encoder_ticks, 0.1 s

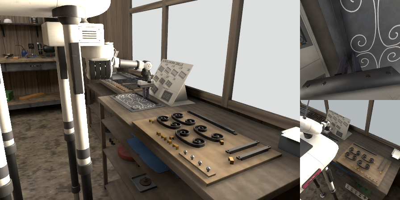R joints -82 89 98 84 90 83 88, 678 378 22, -1 0 -100, -100 -1 1, 14. Torso joints 624. Base. Camera -26 -930 434, 47 84 -28, 87 -49 1
1111,3063,3160,3002,3070,2988,3049,14,624,0,0,2048

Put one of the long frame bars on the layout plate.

1114,3063,3160,3001,3072,2986,3045,0,624,0,0,2048
